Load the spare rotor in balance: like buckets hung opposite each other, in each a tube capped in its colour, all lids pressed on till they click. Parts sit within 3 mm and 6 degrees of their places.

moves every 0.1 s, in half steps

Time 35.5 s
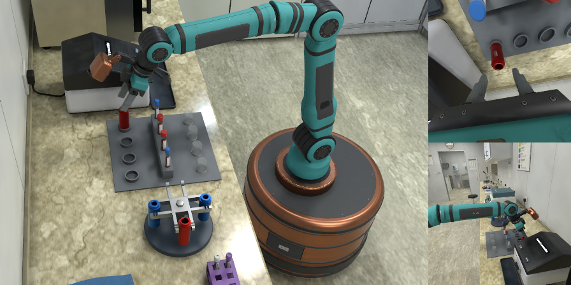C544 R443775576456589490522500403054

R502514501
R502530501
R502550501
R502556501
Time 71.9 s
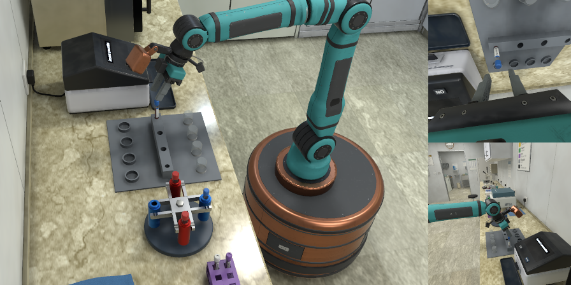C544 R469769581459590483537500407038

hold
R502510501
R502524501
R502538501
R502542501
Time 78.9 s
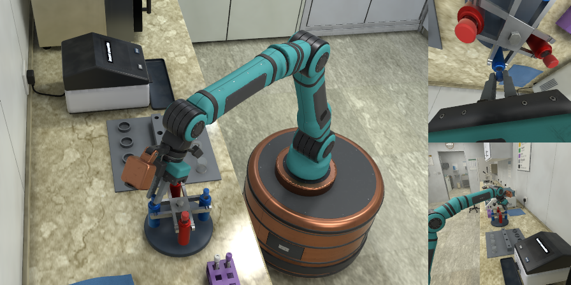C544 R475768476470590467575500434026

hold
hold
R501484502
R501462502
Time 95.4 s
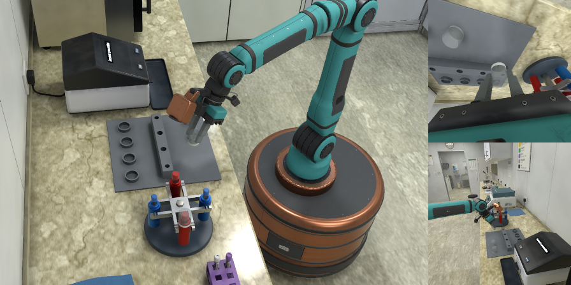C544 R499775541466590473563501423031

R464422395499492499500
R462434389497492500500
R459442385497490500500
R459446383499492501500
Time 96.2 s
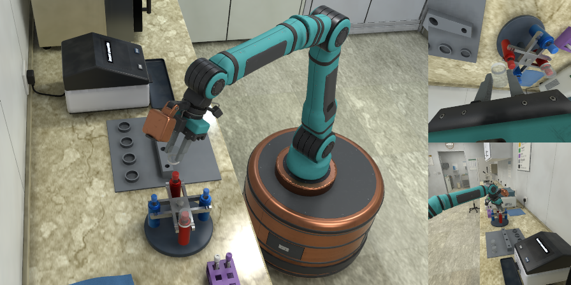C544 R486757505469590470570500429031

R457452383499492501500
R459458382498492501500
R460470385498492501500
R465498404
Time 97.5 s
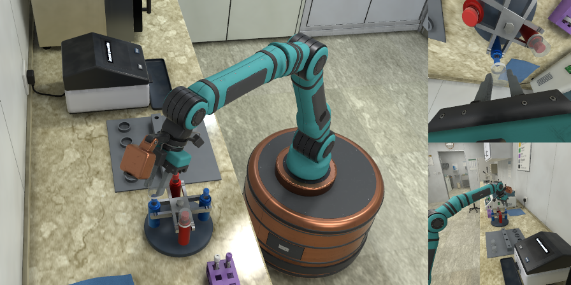C544 R475758475471590467575500434031

R501524504
R501538504
R502544503
R502540503
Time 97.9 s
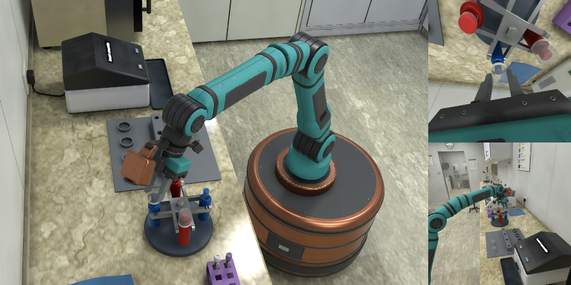C544 R475764475471590467575500434031

R502530503
R501522502
R501520502
R501524502
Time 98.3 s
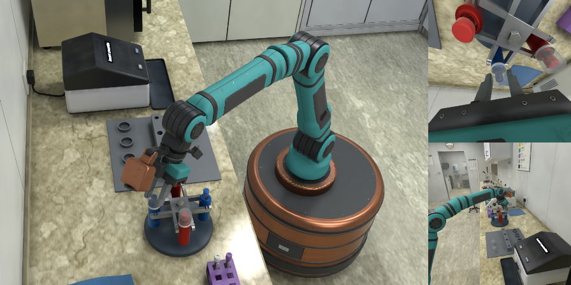C544 R475769475471590467575500434031

R501526502
R498526501
R498522501
R498508501
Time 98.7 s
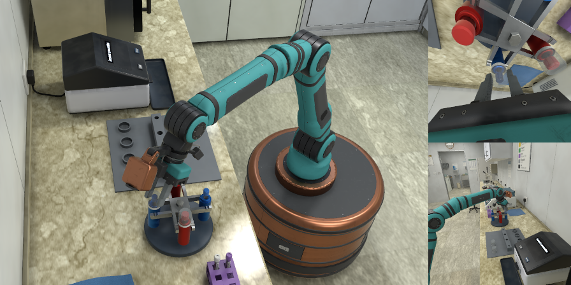C544 R475769475469589466575500434031

R501494502
R501490502
hold
hold
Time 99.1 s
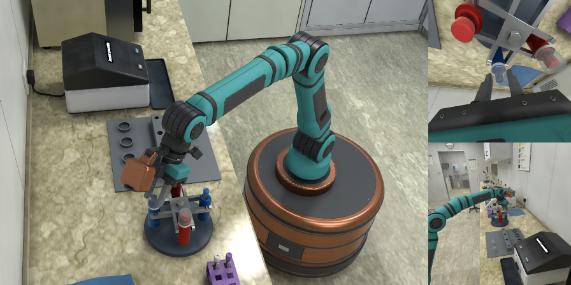C544 R475769475471590467575500434031

hold
hold
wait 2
R502498503
R502500503
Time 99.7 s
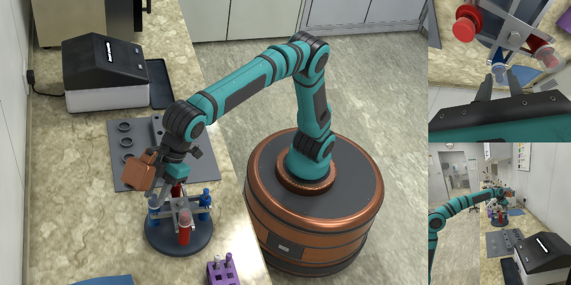C544 R475768475471590467575500434031

hold
R501498502500500500515
hold
hold
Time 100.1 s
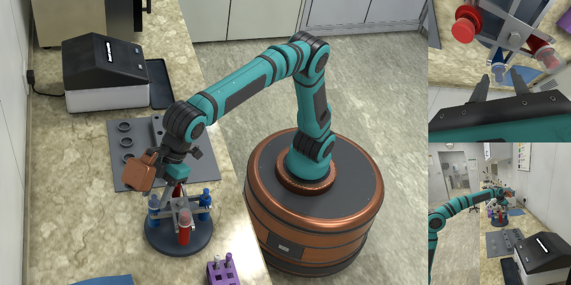C544 R475769475471590467575500434046

R501498504
R501492504
R501466504
R501434504
R504398512500504500500
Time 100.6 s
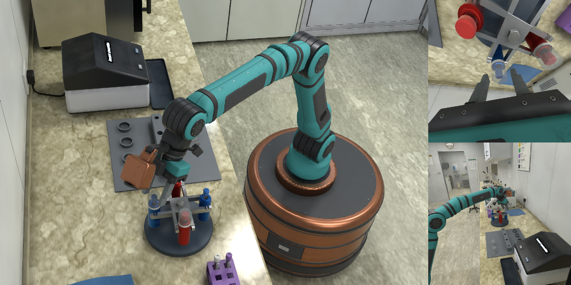C544 R475765475471590467575500434046

R507378525500506500508
R516380556500508500500
R523400587500510500500
R530438617502510499500
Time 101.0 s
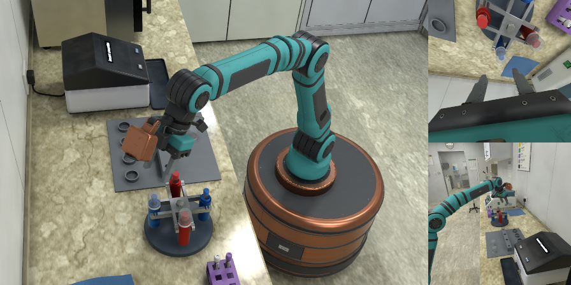C544 R476749480470590468573500431054

R536472634502512499500
R534506642502512499500
R537528641500512500500
R537542640500512500500
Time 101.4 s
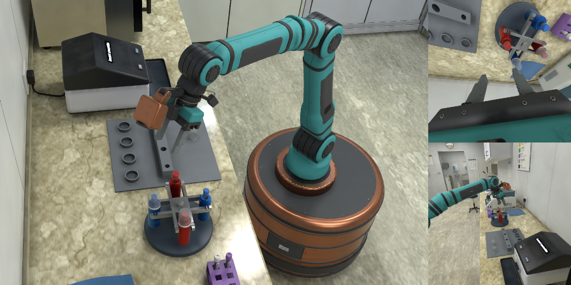C544 R482745504468590471567500426054

R536552637501512499500
R536556636501512499500
R534558634501512499500
R535558635501512499500
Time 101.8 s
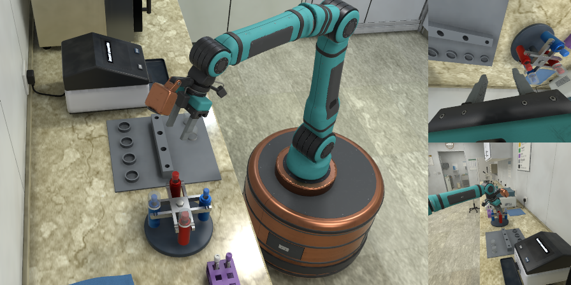C544 R487753524467590473563500422054

R535560633503512500500
R535560632503512500500
R534562632503512500500
R532564630501512498500
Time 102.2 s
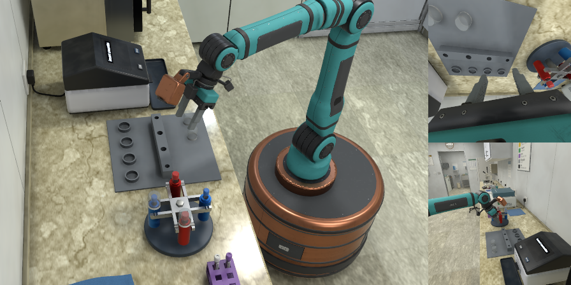C544 R493765548465591476557500418054

R532572623501510498500
R528582605501510498500
R523588580
R514580549502506501500
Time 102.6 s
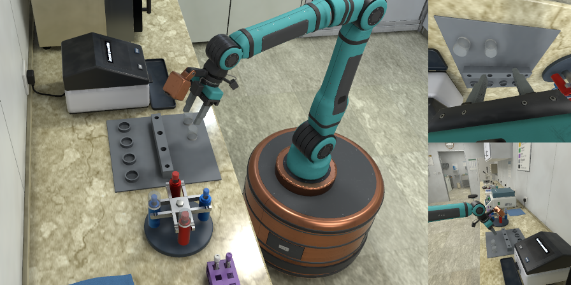C544 R498778566464591478552499415054

R507562525
R505534511
R503514502
hold
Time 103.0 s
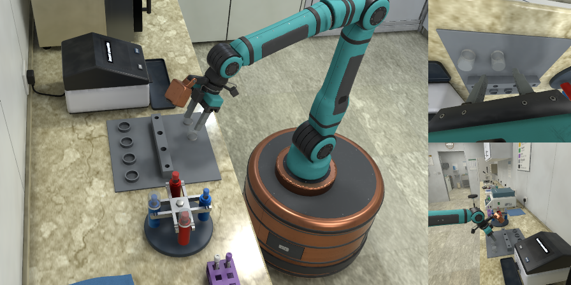C544 R498786569464591479551500414054

hold
hold
R502512501
R502528501
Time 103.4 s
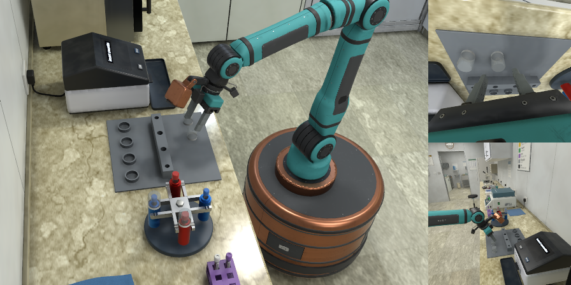C544 R499787569464591479551500414054

R502546501
R502552501
R502544501
R502530501
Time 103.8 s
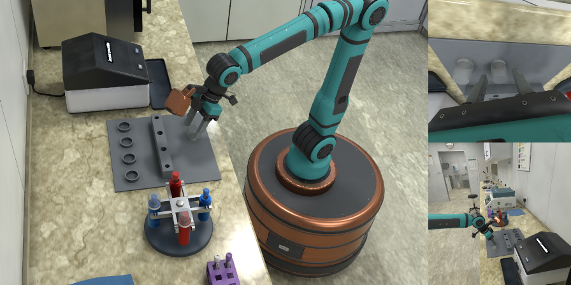C544 R498795569464591479551500414054

hold
hold
hold
R502498501500500500460
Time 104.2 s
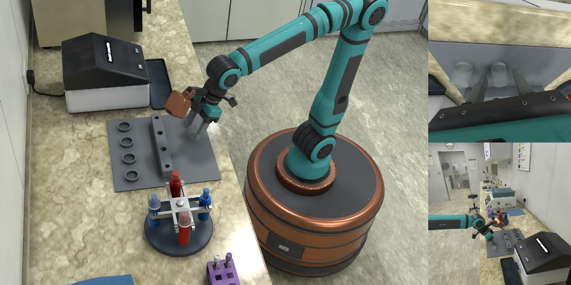C544 R499797569464591479551500414054

R502498501500500500460
R502498501500500500460
R502498501500500500468
R500492500
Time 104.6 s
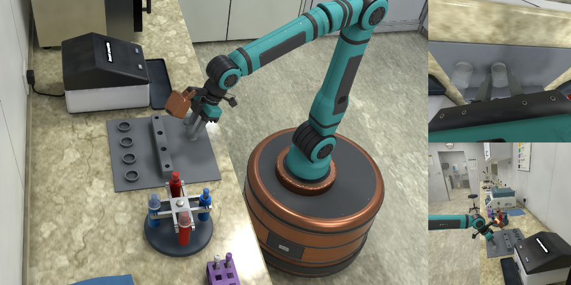C544 R499797569464591479551500414031

R502472497
R502444487500496500500
R507420458500492500500
R510410426500488500500
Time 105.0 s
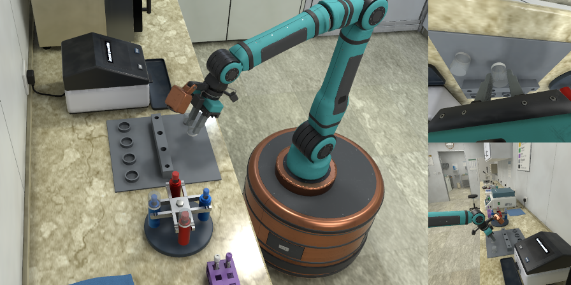C544 R499788566464591478553501415031

R514416394498484499500
R515428375498482499500
R517438367498480499500
R519444363500480500500
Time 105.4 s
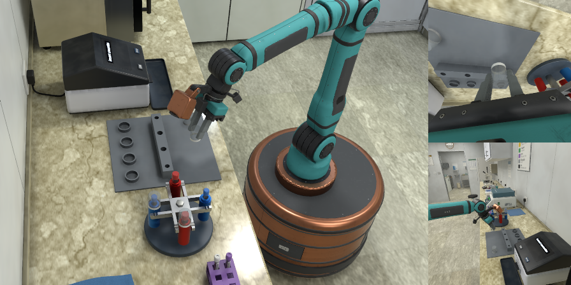C544 R501776545467591475561500421031

R518446363500480500500
R518446362497480500500
R517446361497480500500
R518446362497480500500
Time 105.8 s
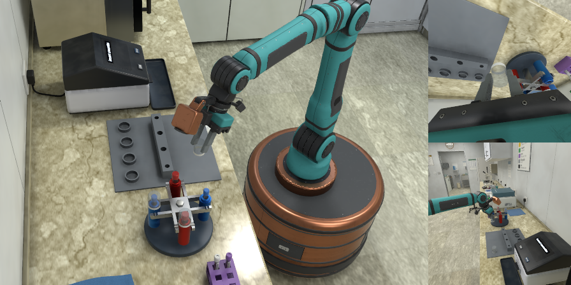C544 R504768522470591471570501428031

R518446363499480499500
R516446364499482498500
R516446365497482500500
R518448367498484501500
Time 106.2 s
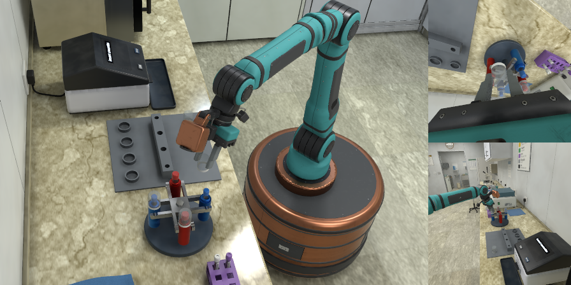C544 R506759499474591468577500436031

R516458381498486501500
R513472400498488501500
R508494434
R506512465
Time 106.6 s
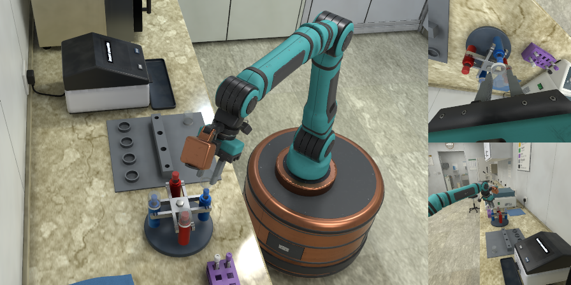C544 R508756484475591467581501441031

R504514491499498498500
hold
hold
R501498502
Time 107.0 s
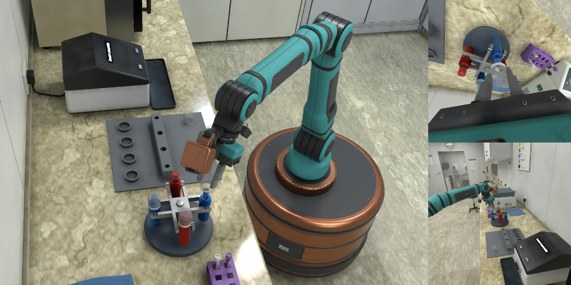C544 R508758483476591466581500442031

hold
hold
R501510502
R501524502
R501538502
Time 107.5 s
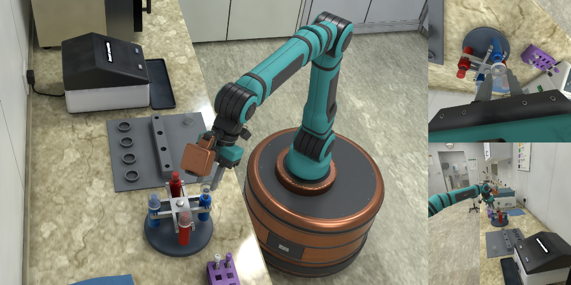C544 R508760482476591466581500442031

R502544503
R502540503
R500530504
R500524504
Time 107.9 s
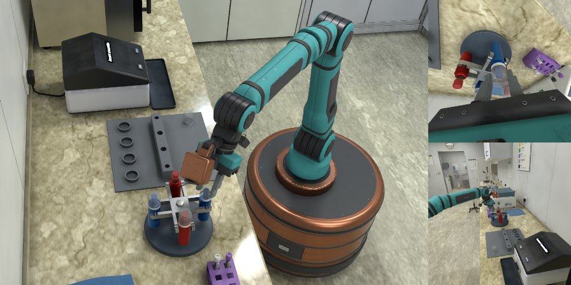C544 R508767482476591466581500442031

R499520503
R501524502
R501526502
R500526500
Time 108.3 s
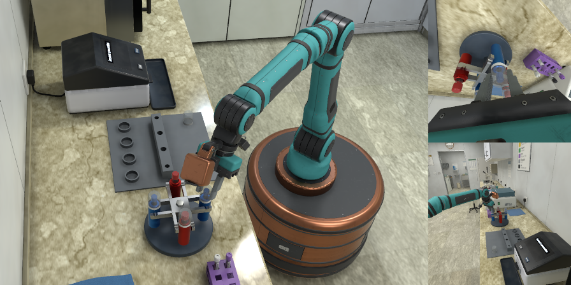C544 R508769483475590465581500442031

R500522500502500499500
R500508500
R501494502
R501490502
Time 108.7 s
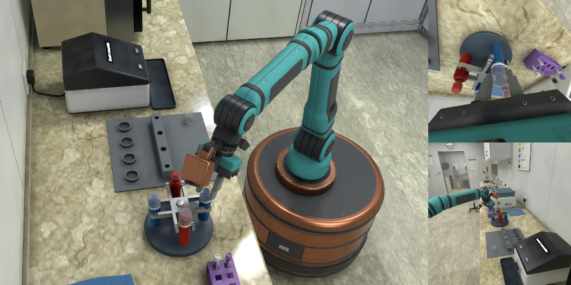C544 R508769483475591466581500442031

hold
hold
hold
hold
hold
